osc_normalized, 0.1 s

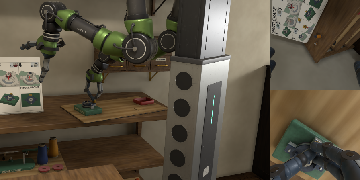R 522 -113 78, -1 1 -100, -92 -40 0, 0, tips 0 -7 143, 12 1 143, -12 2 144. L 451 301 310, 77 0 -64, -64 0 -77, 126, tips 0 75 145, 12 -74 147, -12 -74 147. Base. Camera -605 1052 512, 58 -78 -23, -80 -60 5

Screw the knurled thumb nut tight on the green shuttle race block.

[-0.003, 0.001, 0.003, 0.000, 0.000, 0.000, 1.00, 0.000, 0.000, 0.000, 0.000, 0.000, 0.000, 0.000, 0.000, 0.000, 0.000, 0.000, 0.000, 0.000, 0.000, 0.000, -1.00, 0.000, 0.000, 0.000, 0.000, 0.000, 0.000, 0.000, 0.000, 0.000, 0.000, 0.000, 0.000]
